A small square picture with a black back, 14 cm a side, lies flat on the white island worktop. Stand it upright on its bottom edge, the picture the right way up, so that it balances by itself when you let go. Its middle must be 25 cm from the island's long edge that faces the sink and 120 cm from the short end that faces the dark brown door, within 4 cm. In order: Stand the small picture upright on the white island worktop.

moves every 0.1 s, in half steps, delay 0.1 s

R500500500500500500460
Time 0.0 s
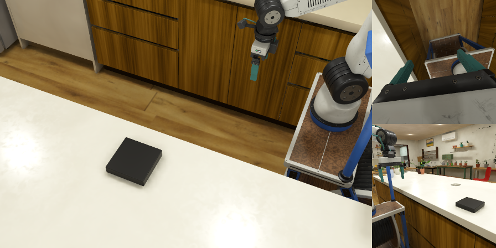C549 R564755534500600500541500591110

R491496494501498502500
R477492484501492504500
R457486468504486509500
R436478454506480513500
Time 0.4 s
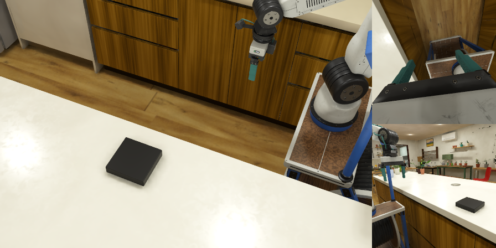C549 R560754531498600501537500593087

R414470439507474517500
R402466428507468522500
R393464422508466523500
R389462420508466523500
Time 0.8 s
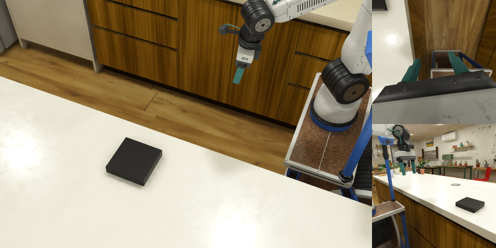C549 R541747517483598505517498599070

R391462419505466523500
R391460419507466524500
R391460419508466523500
R391460419508466523500
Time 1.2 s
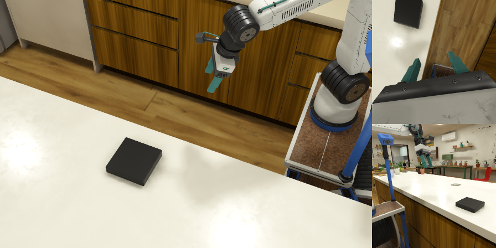C549 R517739499466594504492493599070

R389460420507466524500
R391460419507464524500
R401464426507468522500
R414468435506472520500
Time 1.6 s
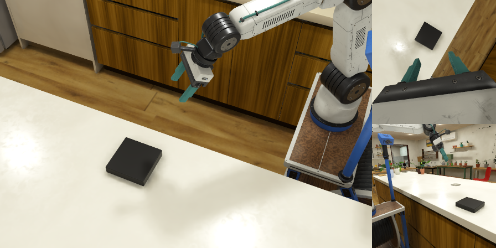C549 R493730481450587498468483593070

R434474450505478516500
R455482468502486511500
R477490484500494507500
R492496496
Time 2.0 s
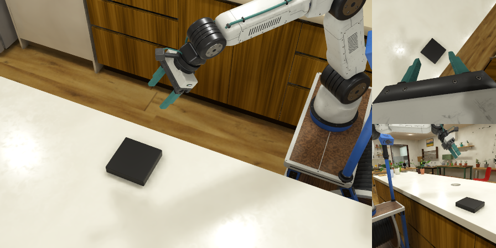C549 R480726472443582494457477587070

hold
hold
R499502498500498500500
R492512496501496497500
R486526490501492494500
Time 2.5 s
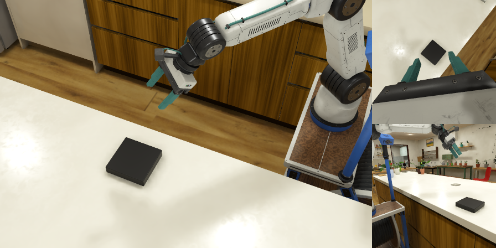C549 R480725471442581493457477587070

R476548482502486492500
R466566477502482489500
R457584471503478486500
R452596464502474484500
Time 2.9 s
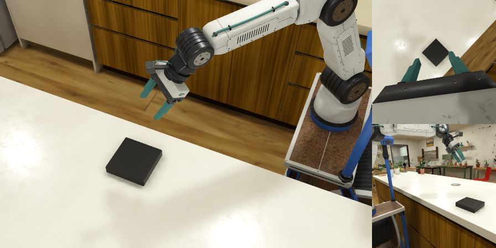C549 R475735468448585489447478582070

R449604462503472483500
R447604463503470483500
R447604463502470482500
R447604463502472482500
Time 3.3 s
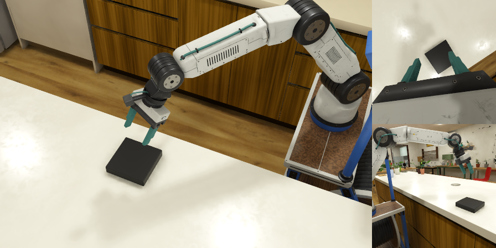C549 R464757459463591482429484568070

R449602462502472484500
R451598465502472484500
R457584471502476484500
R463570477501482487500
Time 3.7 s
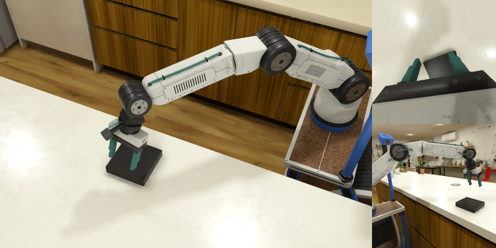C549 R452780451480595477414494551070

R475546483500488493500
R483530489501492497500
R494510494
R499506498500498500500
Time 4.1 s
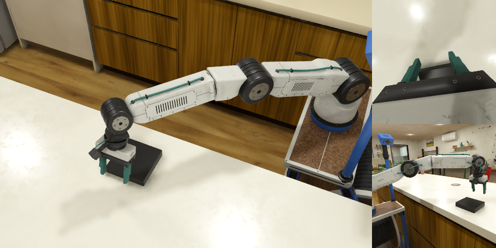C549 R446791448489597477409500541070

hold
hold
R501510502
R503526505
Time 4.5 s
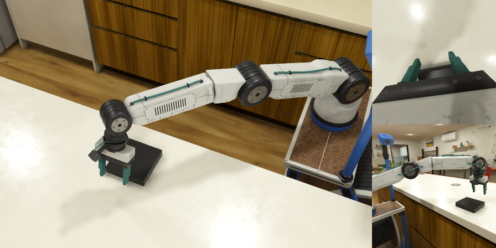C549 R446792447489597477409500540070

R506542508499502498500
R509552513
R513548523
R519528533
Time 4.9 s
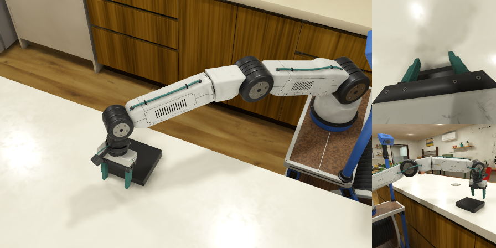C549 R447801449490597476409501541070

R521512543
R523502549
R524500554
R526500554
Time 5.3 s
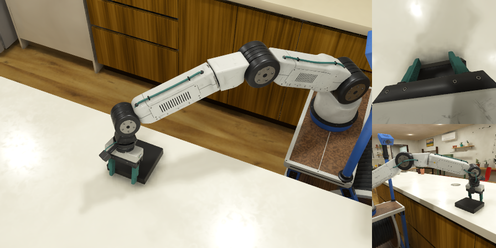C549 R452805458489596476409500541070

R525500553
R524500554
R524500554
R524498554
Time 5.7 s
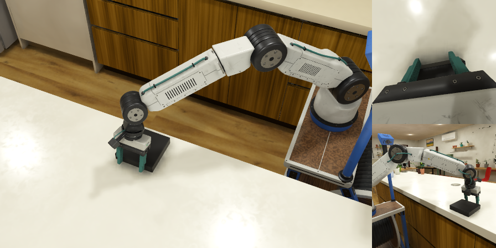C549 R457805470489596476409500541070

R525502556
R523502549
R518498538
R512498526
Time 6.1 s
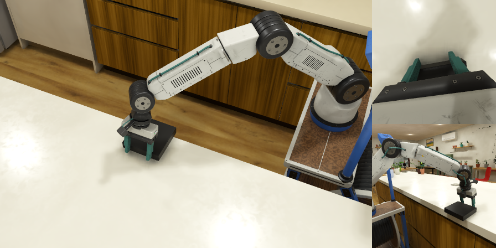C549 R462805481490596476409500541070

R506500513
hold
hold
R499484498499502498500
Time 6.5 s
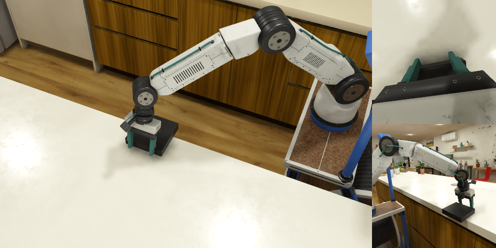C549 R464805485490597476409500541070

R499466496493506497500
R499444491487508494500
R501432494482512490500
R510436512473520484500
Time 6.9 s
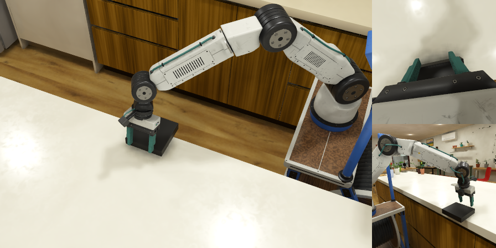C549 R464798484491595471411505545070

R523452535462526479500
R532470560453532476500
R540484574448536472500
R542490582447536470500
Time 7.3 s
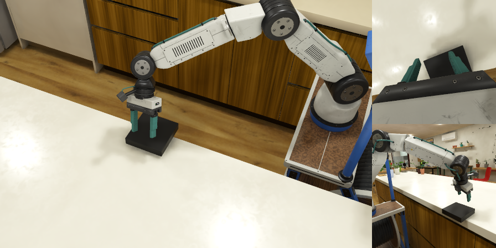C549 R468787491496585448423531556070

R540492582445536471500
R537494578445536471500
R534498576447536470500
R529510565448536472500
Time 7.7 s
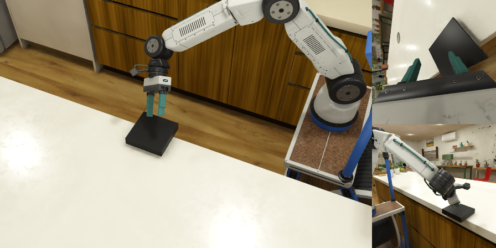C549 R477786509493558419450569553070

R521528553446536473500
R513546537445536471500
R505560526450536471500
R501560516456530477500
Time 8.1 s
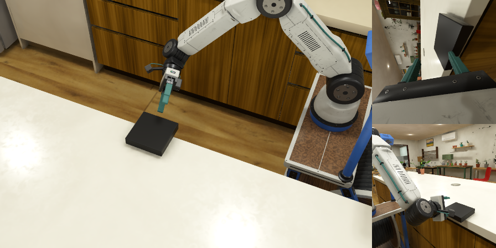C549 R482791521477524406480594529070

R498554511463526481500
R497540507474518486500
R499526503485510491500
R500512500492506496500
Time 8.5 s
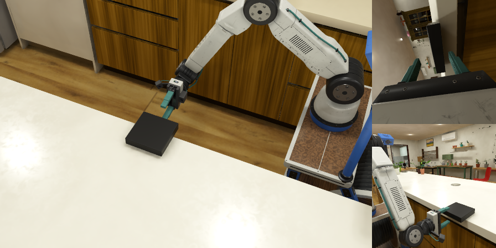C549 R482803524460503408498600504070

R500502500
hold
hold
hold
hold
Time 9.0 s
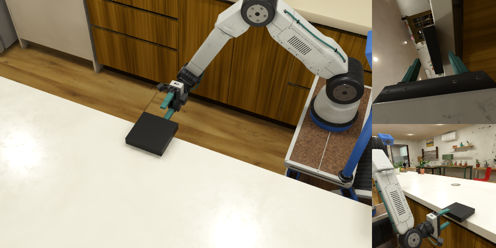C549 R482804524458500409500600500070

R495500484500500500484
R486500468
R480500451501498502500
R475500444
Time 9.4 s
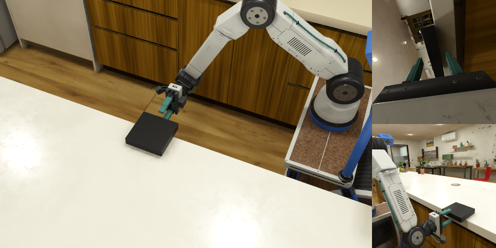C549 R480804519458500409500600500054

R480502451
R486502468
R492500484
hold
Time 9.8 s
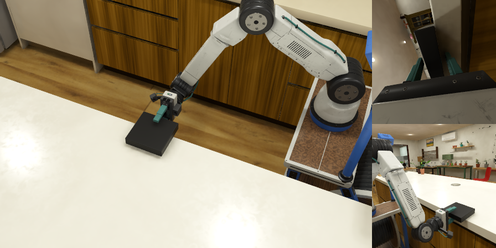C549 R476805510459500409500600501054

hold
R499498498500500500460
R499498498500500500460
R499498498498500501460
hold
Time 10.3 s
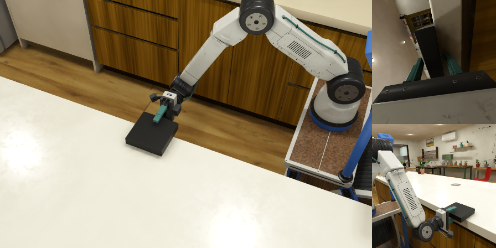C549 R476805510459501409500600501054

R498498497498500501463
hold
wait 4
R501482497501498502500
R501464494506496501500
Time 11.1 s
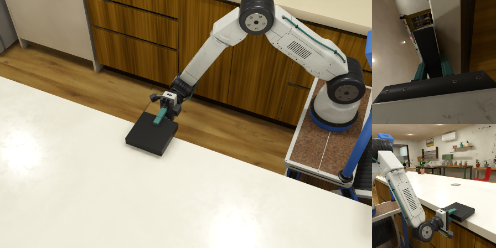C549 R476805510459501409500600501030

R504444488514494503500
R508434476519490504500
R519434452532482505500
R528440426544478505500
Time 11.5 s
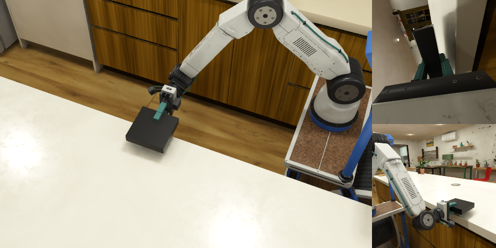C549 R477794507463510407499599511030

R535444408552474506500
R538452398557470506500
R540456394559470506500
R539458395558470507500
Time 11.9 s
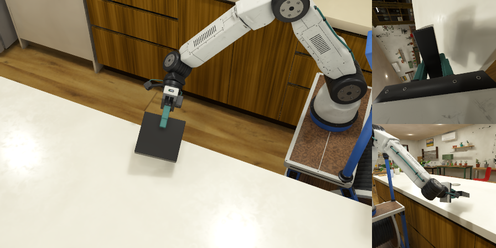C549 R484783488481545413489588547030

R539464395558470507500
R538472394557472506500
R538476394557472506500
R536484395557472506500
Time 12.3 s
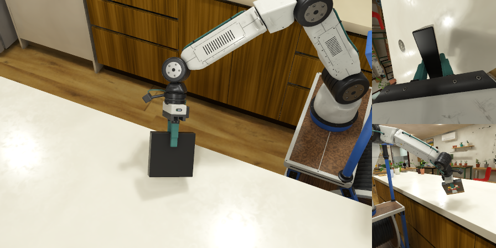C549 R492775464495578438471558576030

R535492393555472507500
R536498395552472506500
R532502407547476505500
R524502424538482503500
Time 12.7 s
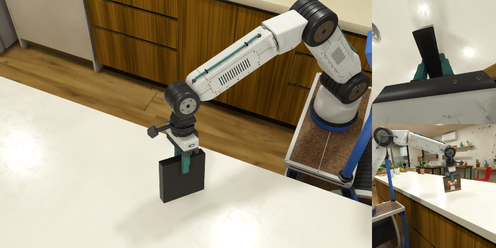C549 R500773440500597476451521585030

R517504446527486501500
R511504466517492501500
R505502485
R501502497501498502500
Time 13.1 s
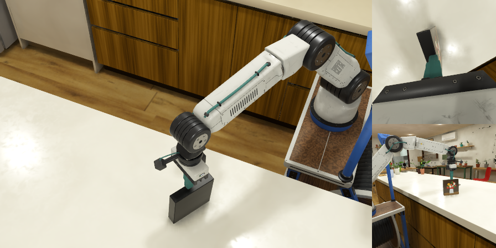C549 R504773428500600499442501582000

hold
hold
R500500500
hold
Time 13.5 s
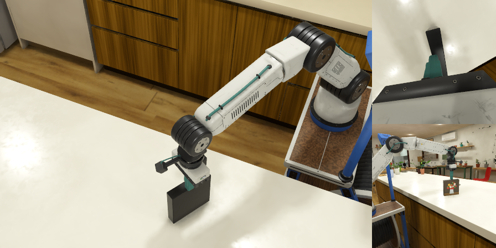C549 R504773427499600499442500581000

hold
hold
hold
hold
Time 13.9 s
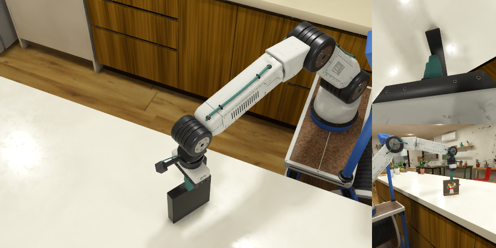C549 R504773427499600499442500581000

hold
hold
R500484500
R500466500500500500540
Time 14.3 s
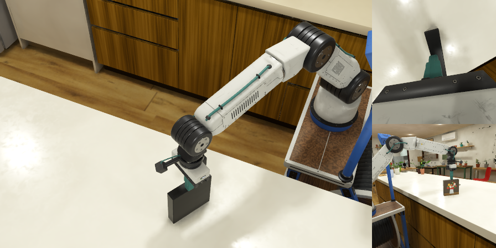C549 R504773427499600499442500581000

R501444502500500500540
R501428502500500500540
R500418500500500500540
R500424500500500500540
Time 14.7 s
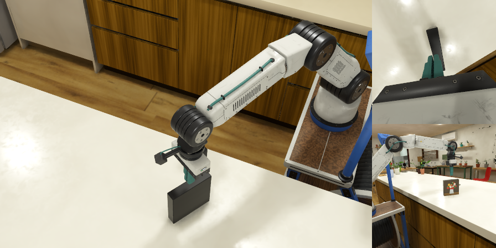C549 R504762427499600499442500581018

R500444500500500500522
R500464500
R500482500
hold
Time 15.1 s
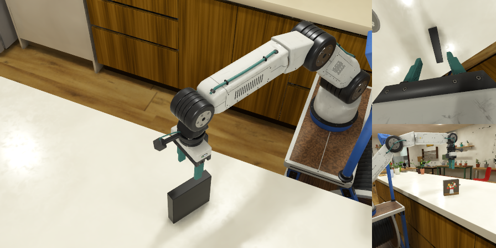C549 R504749427499600499442500581062

hold
hold
hold
hold
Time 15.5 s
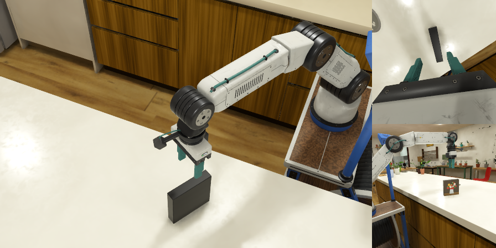C549 R504748427499600499442500581062

hold
hold
hold
hold
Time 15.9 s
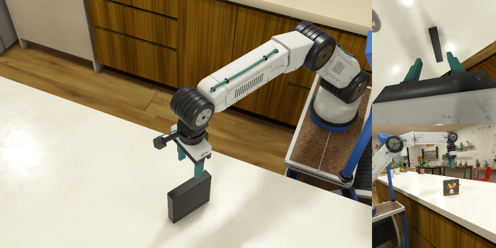C549 R504748427499600499442500581062

done
